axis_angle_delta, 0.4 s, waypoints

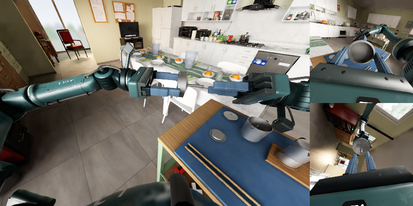R 386 -100 1168, -1 100 1, -63 -1 77, 25. L 385 8 1170, 1 -100 0, -100 -1 -1, 79. Base. Head 11 39. Camera 114 16 1311, 77 15 -62, 19 -98 0

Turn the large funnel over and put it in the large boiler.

right position: 0.0 0.0 0.0
left position: 0.0 0.0 0.0; rotation: -0.47 0.47 0.74 0.1; gripper: 6.9
base: -1.1 -1.2 -11.6
